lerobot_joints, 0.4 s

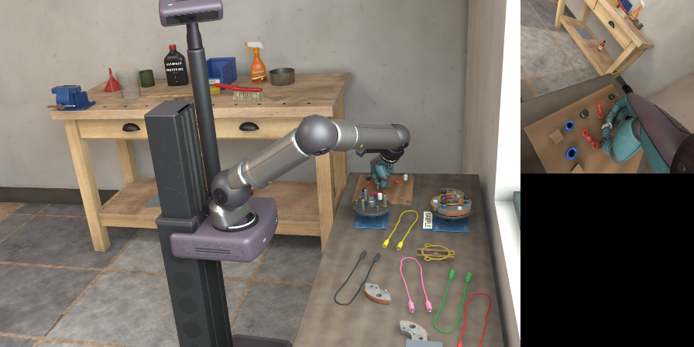R joints 16 56 67 89 -16 56 -74, 445 302 14, 0 0 -100, -45 90 0, 1, tips 18 34 106, 19 57 108, 7 44 68, -9 40 61, -20 39 55. Torso joints 570. Base. Camera 662 -1427 829, -31 87 -39, 95 29 -10
{"j1.pos": 15.9, "j2.pos": 56.0, "j3.pos": 66.8, "j4.pos": 88.6, "j5.pos": -15.8, "j6.pos": 56.0, "j7.pos": -74.1, "grip.pos": 1, "thumb_x.pos": 17.7, "thumb_y.pos": 34.4, "thumb_z.pos": 105.9, "index_x.pos": 19.0, "index_y.pos": 56.7, "index_z.pos": 107.6, "middle_x.pos": 6.5, "middle_y.pos": 43.8, "middle_z.pos": 68.2, "ring_x.pos": -9.4, "ring_y.pos": 40.2, "ring_z.pos": 61.1, "little_x.pos": -20.3, "little_y.pos": 38.9, "little_z.pos": 54.8, "t1.pos": 570.4, "forward.pos": 0.0, "left.pos": 0.0, "turn_left.pos": 0.0}

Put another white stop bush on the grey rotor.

{"j1.pos": 25.4, "j2.pos": 43.4, "j3.pos": 70.4, "j4.pos": 96.5, "j5.pos": -9.0, "j6.pos": 48.7, "j7.pos": -61.8, "grip.pos": 1, "thumb_x.pos": 17.9, "thumb_y.pos": 39.3, "thumb_z.pos": 103.8, "index_x.pos": 19.0, "index_y.pos": 52.3, "index_z.pos": 105.3, "middle_x.pos": 6.5, "middle_y.pos": 44.3, "middle_z.pos": 63.8, "ring_x.pos": -9.7, "ring_y.pos": 40.6, "ring_z.pos": 57.5, "little_x.pos": -20.3, "little_y.pos": 38.9, "little_z.pos": 52.5, "t1.pos": 570.5, "forward.pos": 0.0, "left.pos": 0.0, "turn_left.pos": 0.0}
